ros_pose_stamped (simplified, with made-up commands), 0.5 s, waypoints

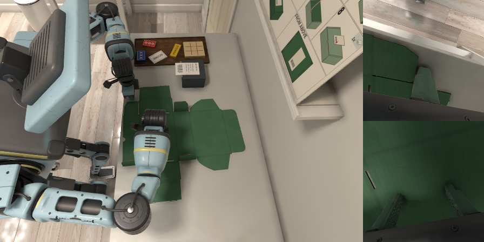R 471 -24 15, 0 0 -100, -2 100 0, 76. L 354 221 15, 1 0 -100, -3 100 0, 0. Base. Camera 507 -408 898, 7 48 -87, 100 -9 3
right_pose: {position: {x: 0.4714, y: -0.0239, z: 0.0148}, orientation: {x: -0.008, y: 1.000, z: 0.001, w: 0.001}}
right_gripper: {position: 0.0757}
left_pose: {position: {x: 0.3540, y: 0.2207, z: 0.0151}, orientation: {x: -0.015, y: 1.000, z: 0.000, w: 0.004}}
left_gripper: {position: 0.0000}
base: {forward: 0.0000, left: 0.0000, turn_left: 0.000}

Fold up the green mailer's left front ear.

right_pose: {position: {x: 0.4724, y: -0.0271, z: 0.0029}, orientation: {x: -0.008, y: 1.000, z: 0.002, w: -0.002}}
right_gripper: {position: 0.0761}
left_pose: {position: {x: 0.3553, y: 0.2081, z: 0.0071}, orientation: {x: -0.014, y: 1.000, z: 0.000, w: 0.002}}
